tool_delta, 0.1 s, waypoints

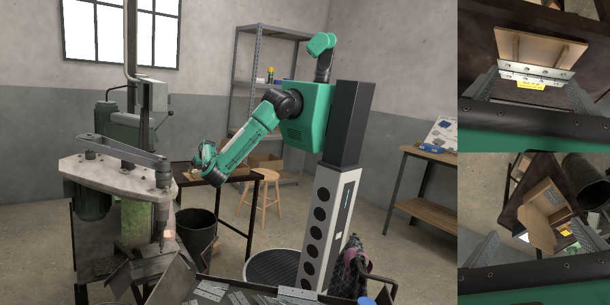R 286 346 1841, -42 91 0, -1 -1 -100, 108. L -127 592 1637, -25 85 47, -88 1 -48, 100. Base. Camera 836, 3 27 96, 100 -9 0

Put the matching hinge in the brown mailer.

R501500500500500499500 L482462479500500500494 B500500500
